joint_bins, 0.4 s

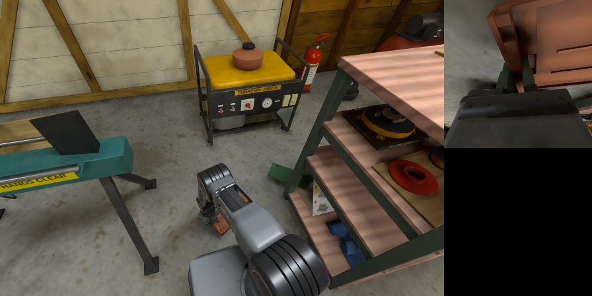R joints -13 99 68 -5 20 -11, 442 84 87, -11 -5 -99, 49 -87 0, 18. Torso joints 113. Base. Head -16 48. Camera 16 145 1139, 64 -18 -74, -27 -96 0

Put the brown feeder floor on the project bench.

128 125 132 128 127 128 1 155 128 128 128 128 128
